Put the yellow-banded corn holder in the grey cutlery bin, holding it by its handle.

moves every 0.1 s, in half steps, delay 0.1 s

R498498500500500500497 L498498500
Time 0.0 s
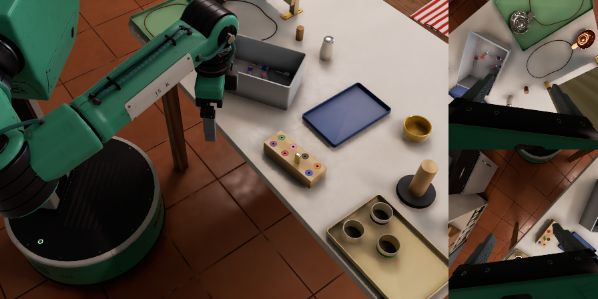C553 R492676407500600499512501599110e423637347 L511683540499600500511500599110e456642613

R502502500500498498500
R506510502502496494493
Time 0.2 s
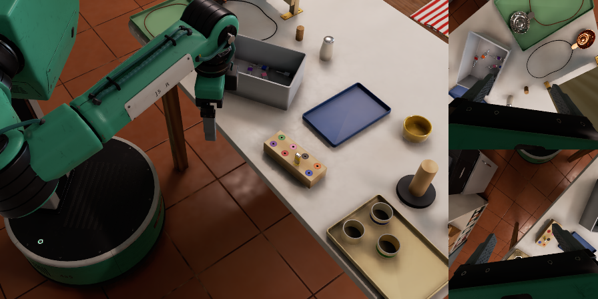C553 R492676407500600499511501599107e423637347 L511683540499600500511500599110e456642613

R516522502504492486500
R526532503507486480492
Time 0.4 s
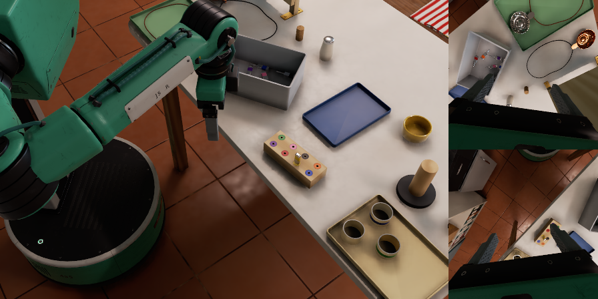C553 R494678407504600500509500600100e423637347 L511683540499600500511500599110e456642613

R534540503507482476500
R536544503507482474491
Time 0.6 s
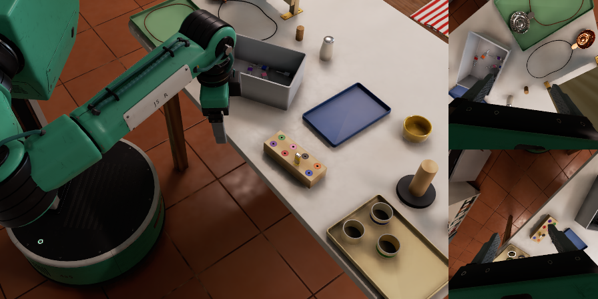C553 R497682407512599503503496600092e422640345 L511683540499600500511500599110e456642613

R538546505509480472500
R538546505509480472492
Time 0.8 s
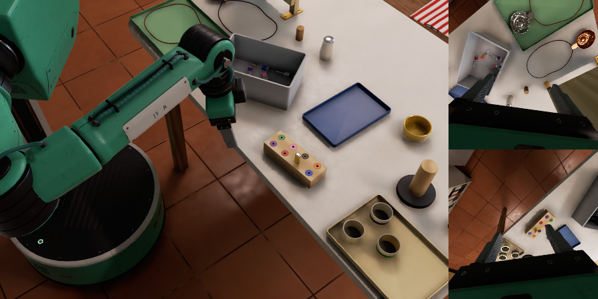C553 R502687408521598507496494600083e421644343 L511683540499600500511500599110e456642613

R538544505509480472500e490536484
R538544505509480472492e490532486
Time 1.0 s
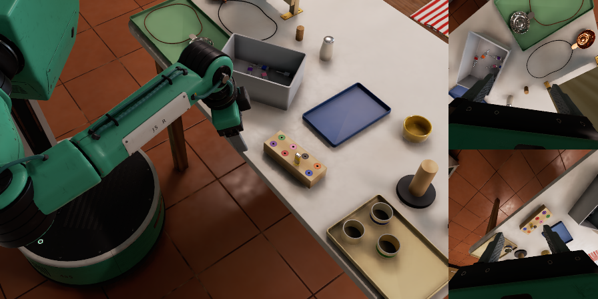C553 R506693408530595512487491599075e420648341 L511683540499600500511500599110e456642613

R536544505509482472500
R536544507509482472491
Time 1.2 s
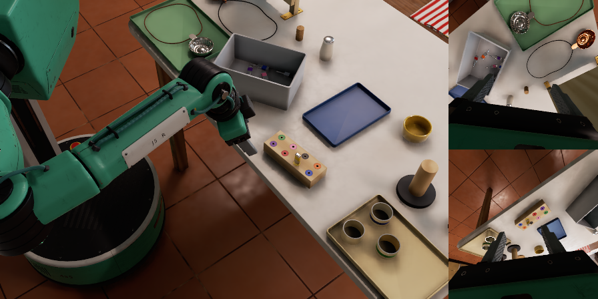C553 R511697409538591518479490597067e418651340 L511683540499600500511500599110e456642613

R536546507509480472500
R536546507509480472492
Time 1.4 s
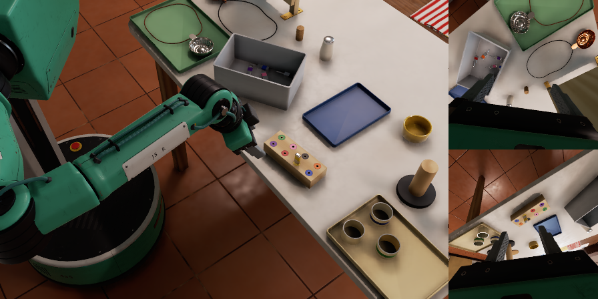C553 R515702410546586524471489595058e417656338 L511683540499600500511500599110e456642613

R536544507509480472500
R534542509509480472492
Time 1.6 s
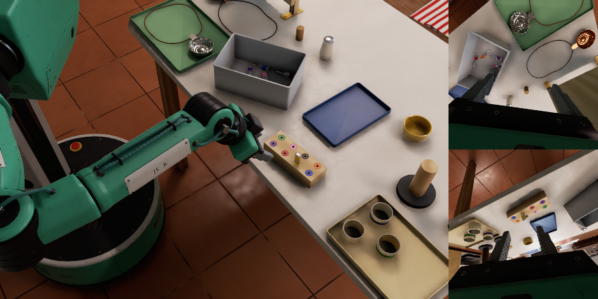C553 R519708411552580531462489592050e417660337 L511683540499600500511500599110e456642613

R534542509509482472500
R534542509511482470500e502538500
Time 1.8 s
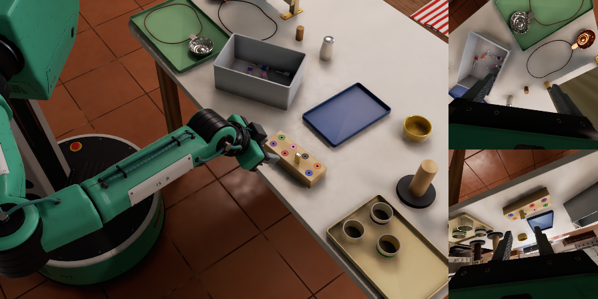C553 R523712412557573537454491588042e416665337 L511683540499600500511500599110e456642613

R532544509511480470500e504538502
R532544509509480472500
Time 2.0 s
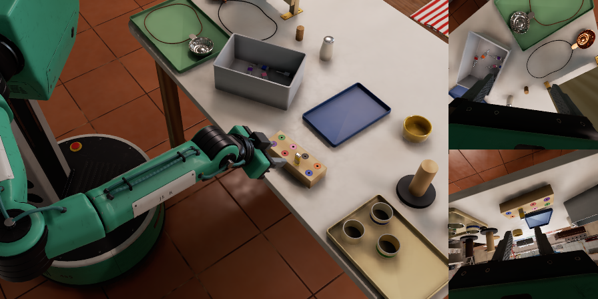C553 R527717413562565545447493584042e416669337 L511683540499600500511500599110e456642613

R530542513507482474500
R526538513507484476497
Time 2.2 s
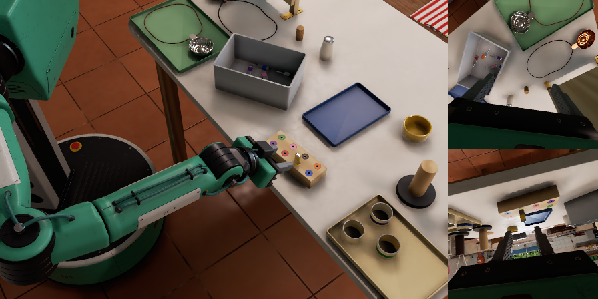C553 R530722414564557552440496580042e417673337 L511683540499600500511500599110e456642613

R520532511507488480497
R512526510504494488500
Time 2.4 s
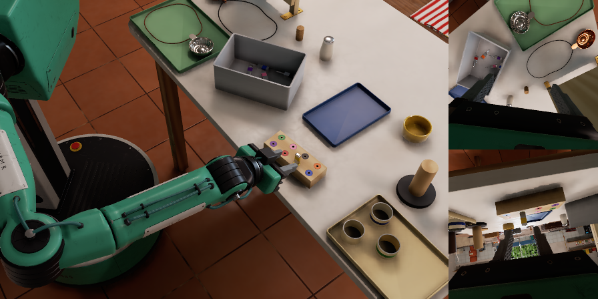C553 R533727415565550557435498576039e418679338 L511683540499600500511500599110e456642613

R506516506
R502504504500500498500
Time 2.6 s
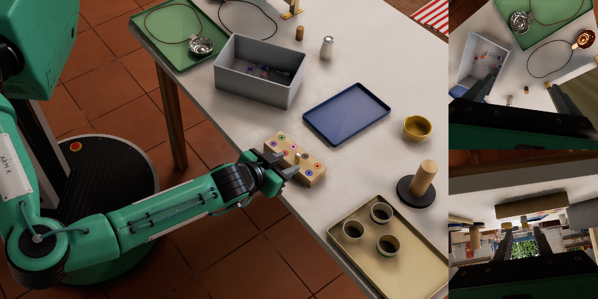C553 R535729416566547559434500575039e419684339 L511683540499600500511500599110e456642613

hold
hold
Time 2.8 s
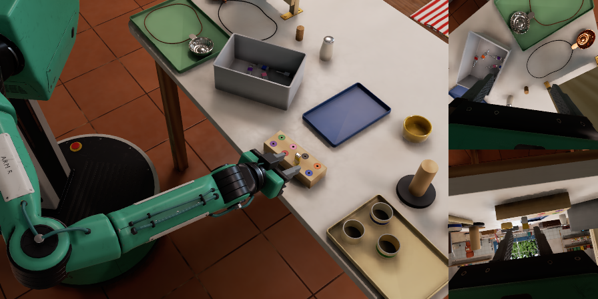C553 R535730416566547559434500575039e419685339 L511683540499600500511500599110e456642613

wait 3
R496494504
hold
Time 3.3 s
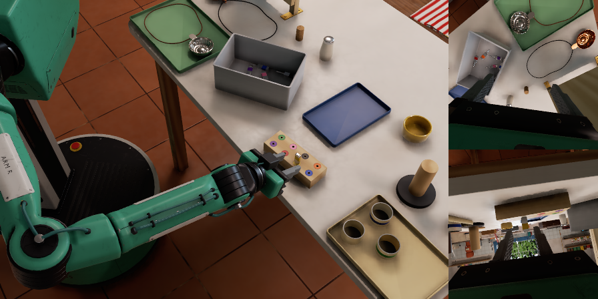C553 R535730416566547559434500575039e419685339 L511683540499600500511500599110e456642613

hold
R500500502
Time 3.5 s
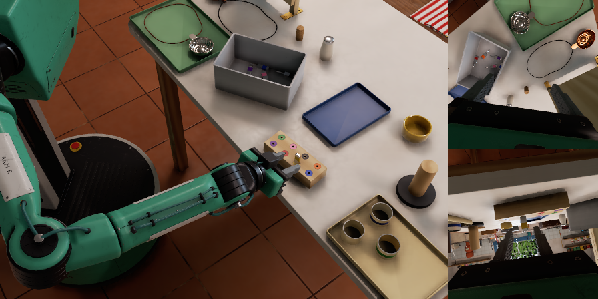C553 R535729417566547559434500575039e419684339 L511683540499600500511500599110e456642613

R506504510
R514510518500500500494
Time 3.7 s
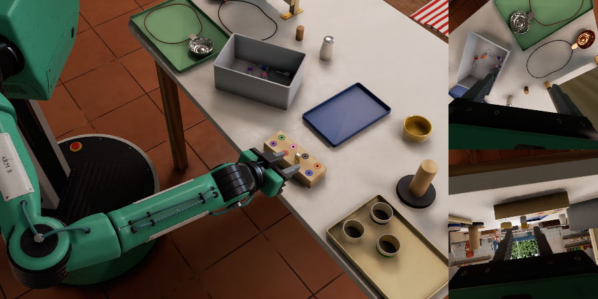C553 R535730417566547559434500575039e419685340 L511683540499600500511500599110e456642613

R523518525e535510523
R527520529500498500491e541512529
